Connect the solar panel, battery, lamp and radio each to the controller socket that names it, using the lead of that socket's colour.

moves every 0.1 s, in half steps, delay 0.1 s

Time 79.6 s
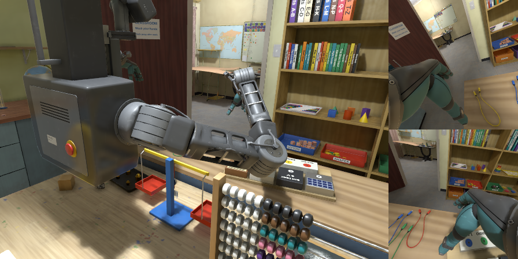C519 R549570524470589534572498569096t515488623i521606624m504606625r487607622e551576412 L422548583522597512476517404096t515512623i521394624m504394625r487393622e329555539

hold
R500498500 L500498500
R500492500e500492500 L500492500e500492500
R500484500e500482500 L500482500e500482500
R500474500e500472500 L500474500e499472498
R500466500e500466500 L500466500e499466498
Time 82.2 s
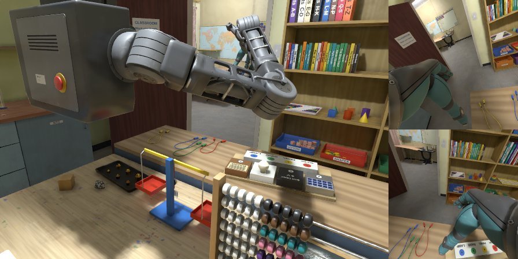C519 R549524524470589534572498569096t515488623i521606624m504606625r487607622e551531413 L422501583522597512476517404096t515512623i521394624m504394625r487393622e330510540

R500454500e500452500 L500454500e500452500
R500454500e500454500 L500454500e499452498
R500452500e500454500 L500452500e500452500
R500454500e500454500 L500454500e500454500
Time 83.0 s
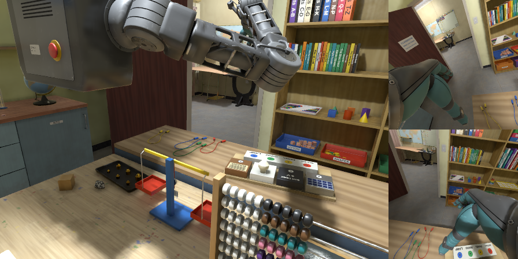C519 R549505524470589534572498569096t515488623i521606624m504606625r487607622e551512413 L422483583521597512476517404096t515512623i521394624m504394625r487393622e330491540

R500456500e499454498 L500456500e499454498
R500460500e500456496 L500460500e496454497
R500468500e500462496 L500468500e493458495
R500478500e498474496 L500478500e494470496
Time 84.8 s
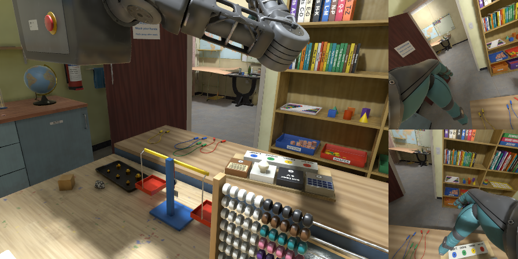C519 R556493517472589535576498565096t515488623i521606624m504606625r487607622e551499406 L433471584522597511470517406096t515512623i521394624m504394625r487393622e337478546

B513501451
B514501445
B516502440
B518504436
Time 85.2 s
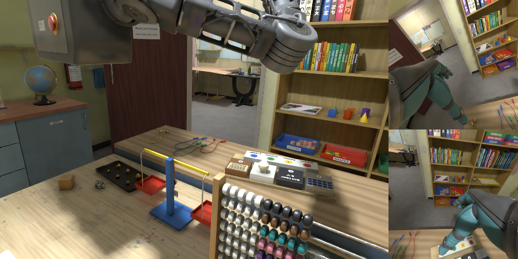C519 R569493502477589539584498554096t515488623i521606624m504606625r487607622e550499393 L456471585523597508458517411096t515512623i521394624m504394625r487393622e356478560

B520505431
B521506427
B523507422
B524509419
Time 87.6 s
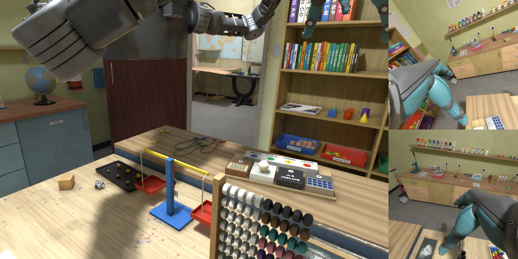C519 R557493355533589530570498428096t515488623i521606624m504606625r487607622e446499351 L616471482512597479404517524096t515512623i521394624m504394625r487393622e572478574

B499512451
B500511457
B500509463
B499507470
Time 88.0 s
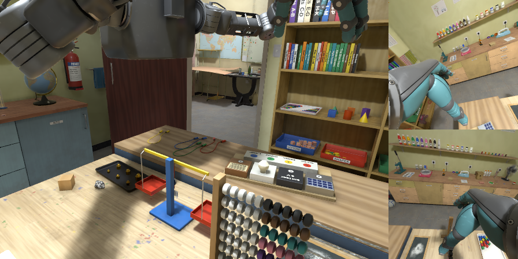C519 R541493346537589525559498419096t515488623i521606624m504606625r487607622e431499359 L617471465509597477409517537096t515512623i521394624m504394625r487393622e586478562

B499505477
B499504483
B499502490
hold
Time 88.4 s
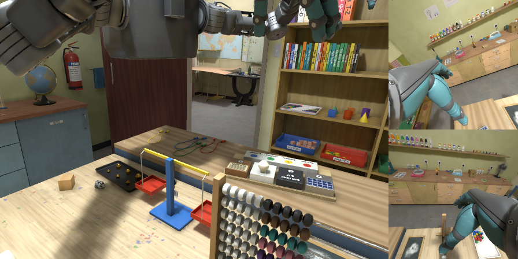C519 R533493343539589523553498415096t515488623i521606624m504606625r487607622e423499363 L616471456507597477411517543096t515512623i521394624m504394625r487393622e592478555

hold
hold
hold
hold
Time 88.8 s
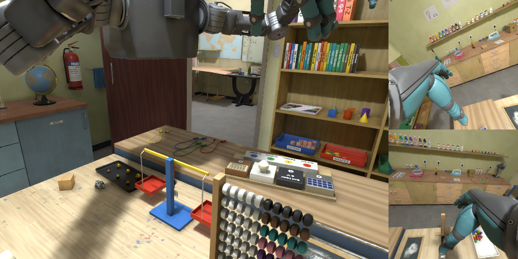C519 R531493343539589522553498415096t515488623i521606624m504606625r487607622e422499364 L616471455507597476412517544096t515512623i521394624m504394625r487393622e593478554

hold
Lm500503500
Li498500500m500520498r500513502
Li496500500m500547483r501546492
Li495500500m502556459r502561468
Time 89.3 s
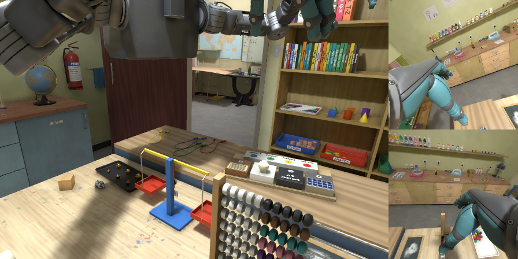C519 R531493343539589522553498415096t515488623i521606624m504606625r487607622e422499364 L616471455507597476412517544096t515512623i521394624m504400625r487396622e593478554

Lm502539454r502550450
Li498500500m502516467r502522457
Lr501505478
Lr500501493
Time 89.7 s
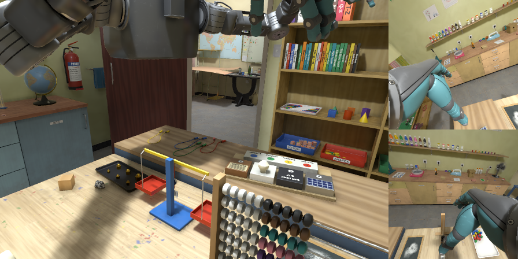C519 R531493343539589522553498415096t515488623i521606624m504606625r487607622e422499364 L616471455507597476412517544071t515512623i516396624m506456578r490460577e593478554

Lt500498501i500502501m500500499r500499495
L499510503496498502500t500488501i500511501
L500524509489496505500
L502550517480494510500t500487501i500514501
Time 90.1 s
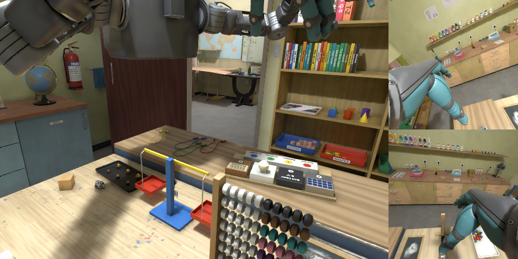C519 R531493343539589522553498415096t515488623i521606624m504606625r487607622e422499364 L616471455507597476411517543067t515510624i516399625m506457575r490460567e592478555

L504574525470490513500i499513500
L501594529462488517500t500495499i500513500
L500600531458486519500t500491500i500511500
L501602533457486522500t500490500i500512500
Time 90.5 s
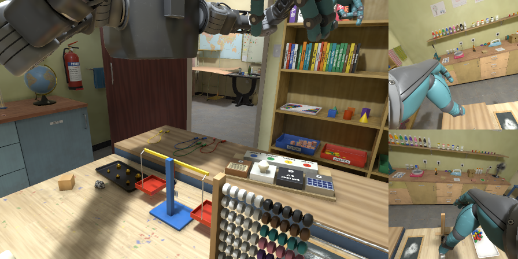C519 R531493343539589523553498415096t515488623i521606624m504606625r487607622e422499364 L616484458502591459408517534045t515496625i515417625m506457575r490460567e582472574

L504604534457484522500t500490500i500512500
L503602532456484520500t500492500i500511500e452476538
L500596531460486518500t500491500i500505500
L498578523467490514500t500490500i500503500
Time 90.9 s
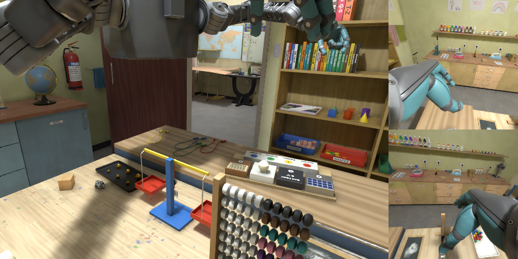C519 R531493343539589523553498415096t515488623i521606624m504606625r487607622e422499364 L617504464496575434403512520026t515485625i515430626m506457575r490460567e568460587

L500556518477492512500t500496499i500502499
L499530507486496507500t500489497i501513496m500500498r500500498
L499512503t500497500i500501500m500500499r500500499
Lt501488498i501509498m500500498r500500498
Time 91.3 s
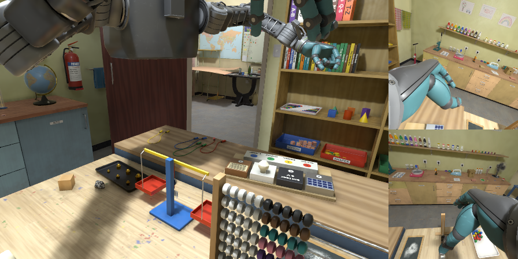C519 R531493343539589522553498415096t515488623i521606624m504606625r487607622e422499364 L616516467494562422401507514014t515476624i516436624m506457574r490460566e565463590

Lt500503501i499494502m500499500r501500500
Lt500501501m500500501r500500501
Lt499504501
L499502498502502499500
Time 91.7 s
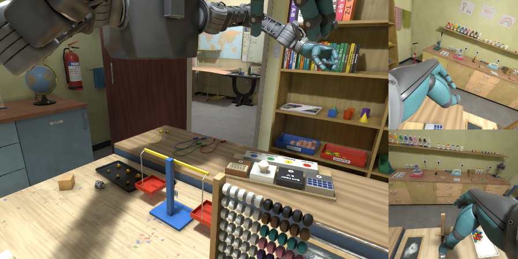C519 R531493343539589522553498415096t515488623i521606624m504606625r487607622e422499364 L616516467493561421401507514011t515472624i516436625m506456573r490460565e565463590

L496506496501506497500
L491512491502510495500
L485520487504514491500
L476526483505520488500
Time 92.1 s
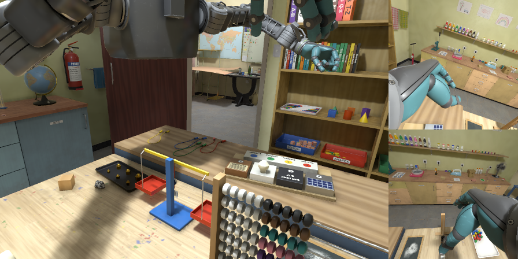C519 R531493343539589522553498415096t515488623i521606624m504606625r487607622e422499364 L615517466492562422402508517012t515473624i515434625m506457574r490460566e566464590

L469532482506528486500
L461540479506534486500
L452550479509538482500
L441558480509544482500
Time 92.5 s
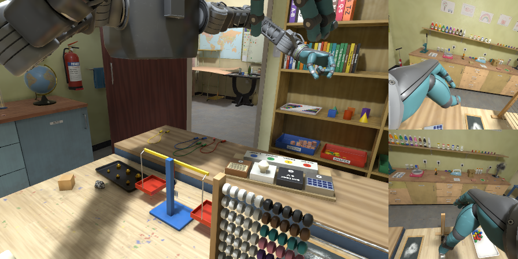C519 R531493343539589522553498415096t515488623i521606624m504606625r487607622e422499364 L609524463484566427408516535012t515473624i515434625m506457574r490460566e568466588

L429566484511550481500
L418576492513556480500
L407588502513560480500
L394596513513566480500
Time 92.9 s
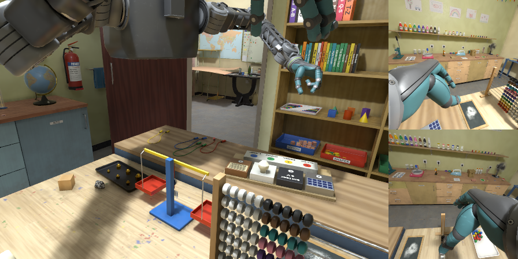C519 R531493343539589522553498415096t515488623i521606624m504606625r487607622e422499364 L595537460471575440427524564012t515473624i515434625m506457574r490460566e573469585

L386602526515572481500e526524476
L378608543516576483500e521530474
L373614564517580485500e518536478
L370614581517586485500
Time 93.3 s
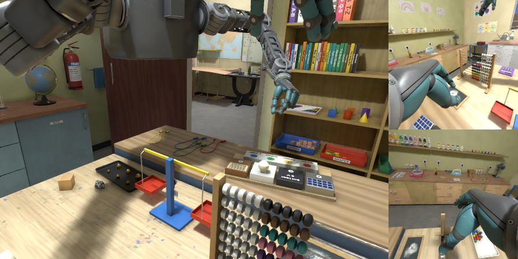C519 R531493343539589522553498415096t515488623i521606624m504606625r487607622e422499364 L572558466459584465468523592012t515473624i515434625m506457574r490460566e577474580

L375612599516588487500
L379608616517590489500
L387604632518590491500
L400596644517592494500
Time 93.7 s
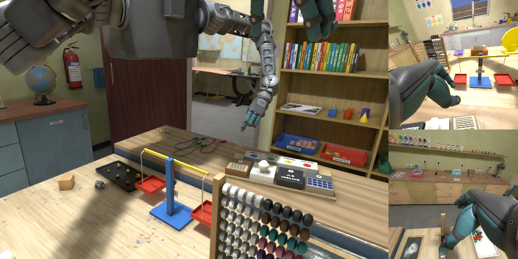C519 R531493343539589522553498415096t515488623i521606624m504606625r487607622e422499364 L547581486456590501528513595012t515473624i515434625m506457574r490460566e581483575

L413588653518594496500
L429576658516594496500
L446566657516592496500
L463558653517590498500
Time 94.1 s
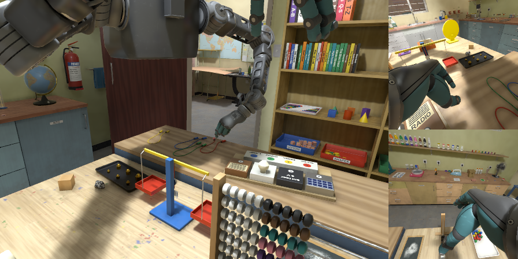C519 R531493343539589522553498415096t515488623i521606624m504606625r487607622e422499364 L529599517472589535580501560012t515473624i515434625m506457574r490460566e581492571

L478550643517586498500
L489540631515584499500
L501532618515580499500
L509526603513576500500e486544489
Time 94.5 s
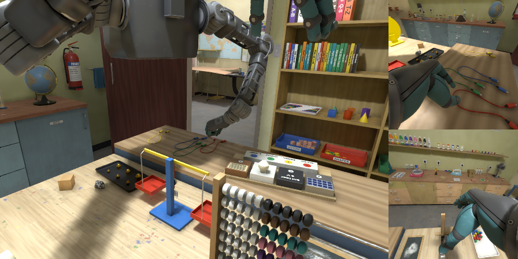C519 R531493343539589522553498415096t515488623i521606624m504606625r487607622e422499364 L525609547500584554600497505012t515473624i515434625m506457574r490460566e580501568

L514522587513570498500e483542493
L518518572511564499500e483538493
L521514555510560497500e485536492
L520510544508554498500e484532495
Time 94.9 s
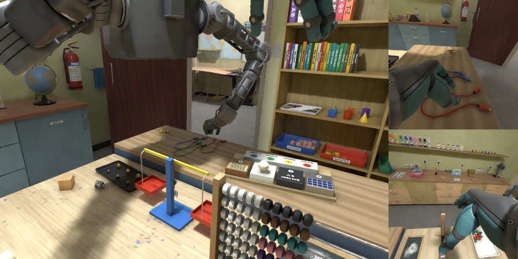C519 R531493343539589522553498415096t515488623i521606624m504606625r487607622e422499364 L528613565528580554590498457012t515473624i515434625m506457574r490460566e577509566

L517508534507548496500e485528496
L515504526505540497500e485524496
L513504516504534496500e487520497
L510502511503528496500
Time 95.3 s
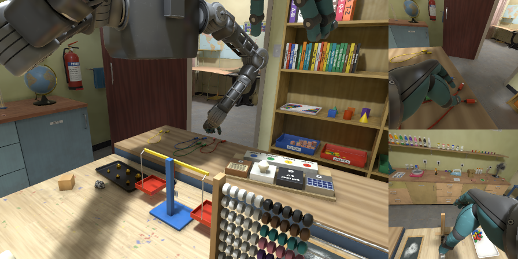C519 R531493343539589522553498415096t515488623i521606624m504606625r487607622e422499364 L533615572546576545570500429012t515473624i515434625m506457574r490460566e574515566

L508502507503522496500
L504502504502516499500
L502500504
L501500502500504500500
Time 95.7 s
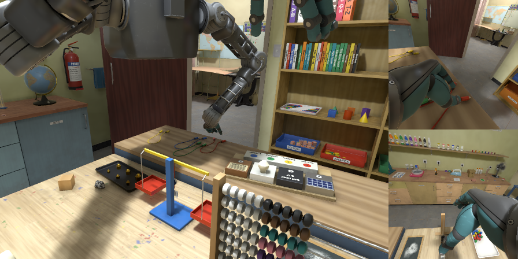C519 R531493343539589522553498415096t515488623i521606624m504606625r487607622e422499364 L535615574555574539558500418012t515473624i515434625m506457574r490460566e573518565

hold
hold
hold
L505510506
L513520513
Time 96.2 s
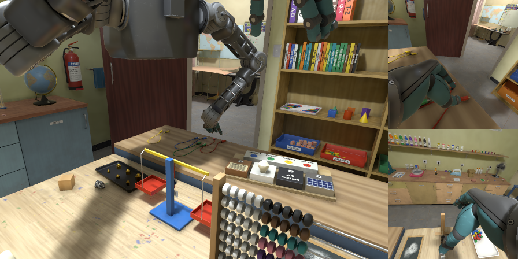C519 R531493343539589522553498415096t515488623i521606624m504606625r487607622e422499364 L535615574555574538556500417012t515473624i515434625m506457574r490460566e573518565

L527538527
L533548535
L533552535
L524548526
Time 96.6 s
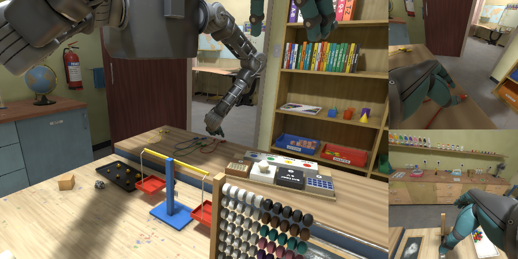C519 R531493343539589522553498415096t515488623i521606624m504606625r487607622e422499364 L539622579555574538556500417012t515473624i515434625m506457574r490460566e572519565

L516540514
L505532506
L501524502
L500516500
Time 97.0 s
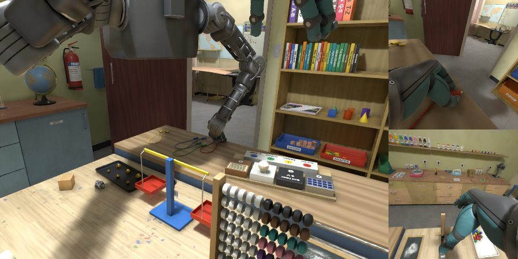C519 R531493343539589522553498415096t515488623i521606624m504606625r487607622e422499364 L543630582555574538556500417012t515473624i515434625m506457574r490460566e570522563

hold
hold
hold
Lt499495500i500505500
hold
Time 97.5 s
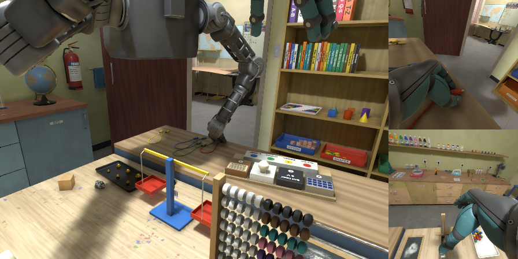C519 R531493343539589522553498415096t515488623i521606624m504606625r487607622e422499364 L543632582555574538556500417012t516473624i516434625m506457574r490460566e570523563

Li500505500
Lt498496500i500507500
L503506496t498496500
Lt499496500i501508499
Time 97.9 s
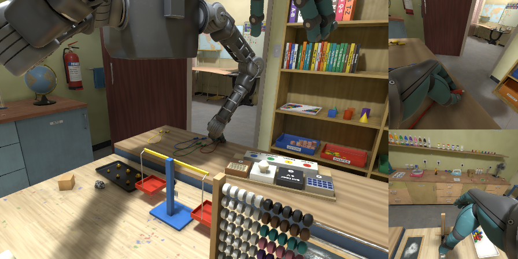C519 R531493343539589522553498415096t515488623i521606624m504606625r487607622e422499364 L543632583555574538557501418006t516468624i516438626m506457574r490460566e570523563

Lt499495500i501509499
Lt498499499i500506499
Lt499493497i501510496m500500499r500500499
Lt499486495i502516494m500500497r500500497
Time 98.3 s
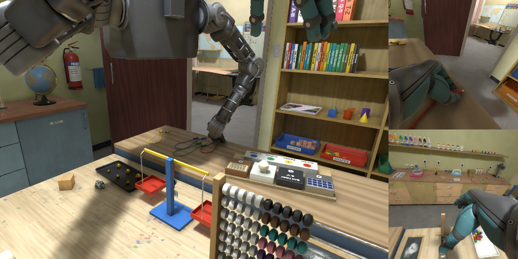C519 R531493343539589522553498415096t515488623i521606624m504606625r487607622e422499364 L542632583555574538557501418002t517466625i516442627m506457574r490460566e570523563

Lt500481493i503519492
Li503518493m500500497r500500497
Lm500500497r500500497
Lt500483494m500500497
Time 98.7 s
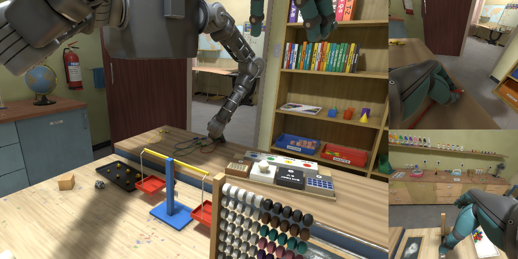C519 R531493343539589522553498415096t515488623i521606624m504606625r487607622e422499364 L543632583555574538557501418000t516465624i516443626m506457571r490459563e570523563

Lm500500497r500500497
hold
Lm500500497r500499497
hold
Lm500500497r500499498
hold
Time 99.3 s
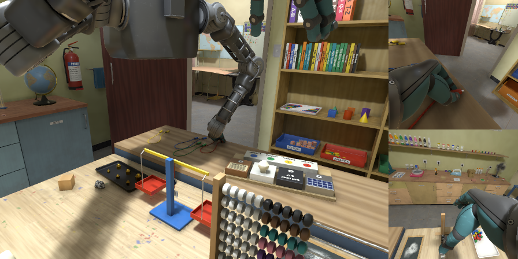C519 R531493343539589522553498415096t515488623i521606624m504606625r487607622e422499364 L542632583555574538557501418000t517465624i516443626m506456565r490458557e570523563

L503502496m500499498r500499498
L503498496
L505486493
L507466487496500502500t501486496i502516494m500499499r500499500
L513444480493498504500t501491497i501510496
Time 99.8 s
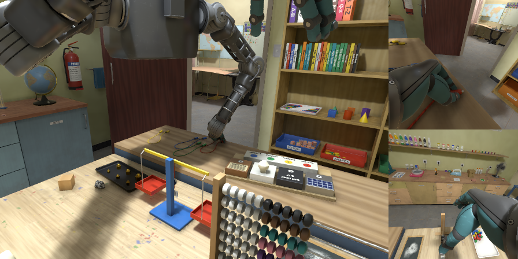C519 R531493343539589522553498415096t515488623i521606624m504606625r487607622e422499364 L543631582555574538556500417001t515465624i516443626m506455564r490457556e570522563

L521428470488494508500t502492498i501509497
L529420452483492511500
L538422438478490513500t502489497i502510497
L546432426474490515500t502487496i502512496
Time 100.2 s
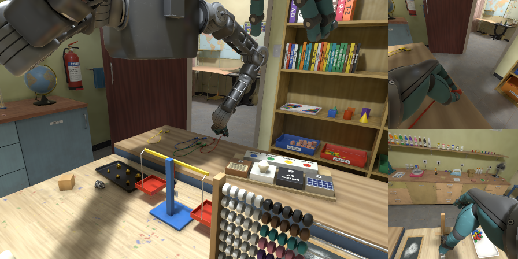C519 R531493343539589522553498415096t515488623i521606624m504606625r487607622e422499364 L546618576550580534559497420002t516466624i516443626m506454563r490457556e576509569

L551444419471488519500t502486496i502514495
L554452411470486520500t502485495i502516494
L555456410468486521500t502483494i503517493
L555456410468486521500i503518493
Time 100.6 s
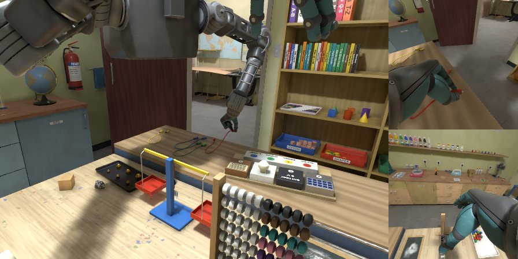C519 R531493343539589522553498415096t515488623i521606624m504606625r487607622e422499364 L556606560537590521567490426002t516465624i516443626m506454563r490457556e579491575

L554456412468486521500
L555458410467484519500t503484495i503516494
L555464410465484520500t502486496i502514495
L556478411464484522500t503484495i503516494
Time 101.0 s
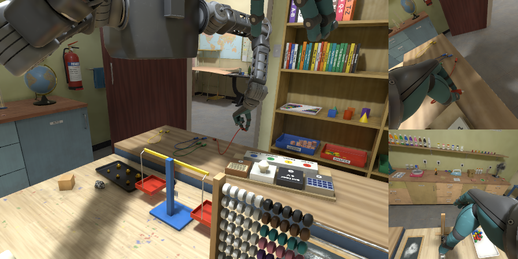C519 R531493343539589522553498415096t515488623i521606624m504606625r487607622e422499364 L566597541523597503576484436001t516465624i516443626m506454563r490457556e579480578

L559494412462484523500t502486495i502514495
L558510411460484527500t502488496i502513496
L560522410458482528500t502486495i502515494
L560530410455480527500t502484495i503517494
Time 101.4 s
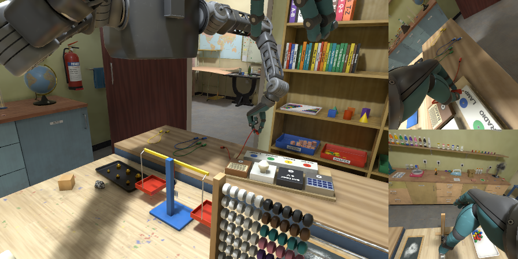C519 R531493343539589522553498415096t515488623i521606624m504606625r487607622e422499364 L577595522508598480585483450002t516465624i516443626m506454563r490457556e580480577

L561532411457480526500t502483494i503518493
L559534412457482526500
L559536412457482526500e520568441
L559538412457482526500
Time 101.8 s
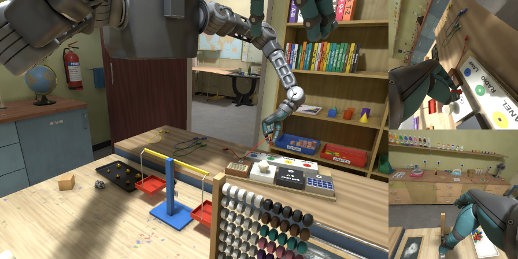C519 R531493343539589522553498415096t515488623i521606624m504606625r487607622e422499364 L588601503494588452593488466001t516465624i516443626m506454563r490457556e583491569

L560540414458482523500
L551542423463484521500
L539542440472486516500
L528534462481490512500
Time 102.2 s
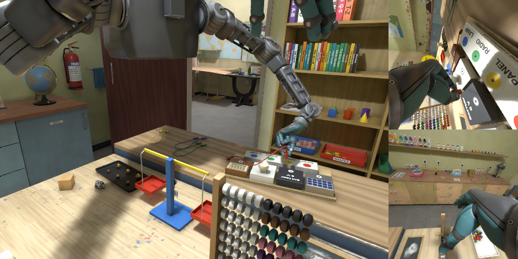C519 R531493343539589522553498415096t515488623i521606624m504606625r487607622e422499364 L599608485488569429598497480001t516465624i516443626m506454563r490457556e585507554

L516526483
L507516496t503485495i503515494
Lt502490497i502510496
Lt501492498i501508497
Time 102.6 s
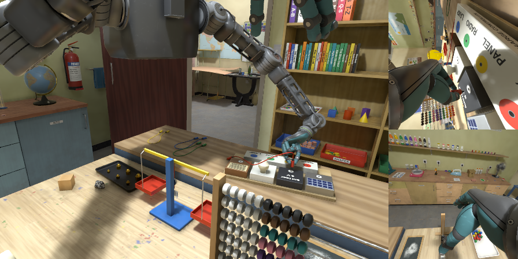C519 R531493343539589522553498415096t515488623i521606624m504606625r487607622e422499364 L603613480487562422599500484001t516465624i516443626m506454563r490457556e583517545

hold
Lm500501501
L500500500
L498502501
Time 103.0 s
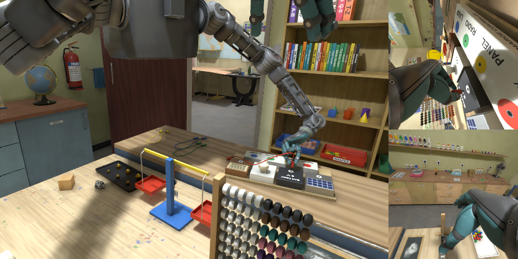C519 R531493343539589522553498415096t515488623i521606624m504606625r487607622e422499364 L603613480487562423599500484002t516466625i516443626m506455563r490457556e583516545

L498506501504500498500
L496510502505500497500
L497510499504500496500
hold
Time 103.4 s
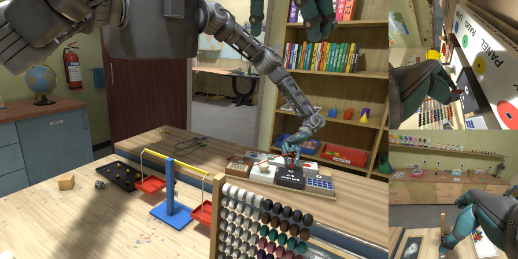C519 R531493343539589522553498415096t515488623i521606624m504606625r487607622e422499364 L603614480488564424599499484002t516466625i516443626m506455564r490457556e583516545

L500504500502500499500
hold
hold
hold
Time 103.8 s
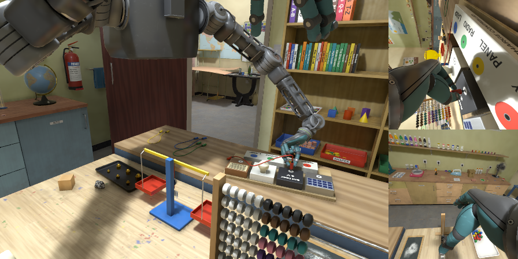C519 R531493343539589522553498415096t515488623i521606624m504606625r487607622e422499364 L602615480489565425599499484002t516466625i516443626m506455564r490457556e583517545

hold
L501500502
L501502502
L501504502
L500506500
L500508500
